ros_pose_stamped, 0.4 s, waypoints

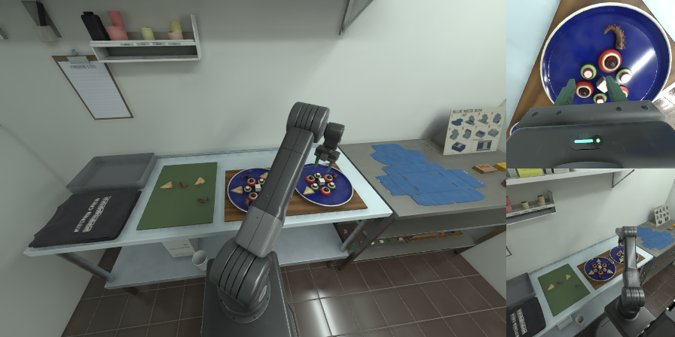R 560 -473 96, 0 0 -100, -76 -65 0, 58. Base. Head -7 42. Camera -85 -13 718, 74 -9 -67, -12 -99 0
pose: {position: {x: 0.5598, y: -0.4729, z: 0.0955}, orientation: {x: 0.908, y: -0.419, z: 0.000, w: 0.002}}
gripper: {position: 0.0580}
base: {forward: 0.0000, left: 0.0000, turn_left: 0.000}
head: {pan: -0.120, tilt: 0.733}

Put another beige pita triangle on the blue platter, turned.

pose: {position: {x: 0.5717, y: -0.3321, z: 0.0961}, orientation: {x: 0.888, y: -0.460, z: -0.002, w: 0.001}}
head: {pan: -0.118, tilt: 0.733}
